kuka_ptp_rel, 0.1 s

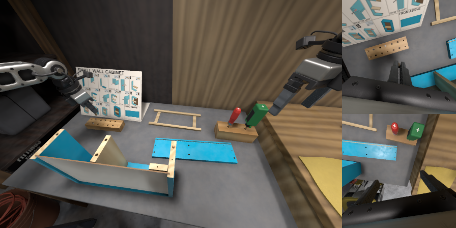R joints 121 73 -100 114 107 -105 -153, 360 -330 341, 0 0 -100, 26 -97 0, 109. L joints 101 60 -111 85 -81 69 -14, 514 358 188, 16 -10 -98, -59 -80 -2, 6. Torso joints 465. Base. Head 0 44. Camera 122 0 542, 72 0 -70, 0 -100 0

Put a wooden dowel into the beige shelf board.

R: PTP_REL {A1 -0.03, A2 -0.03, A3 -0.01, A4 -0.05, A5 -0.01, A6 0.02, A7 -0.03}
L: PTP_REL {A1 1.73, A2 1.69, A3 1.11, A4 5.26, A5 0.31, A6 2.42, A7 -3.35}
L: GRIP(0.2)
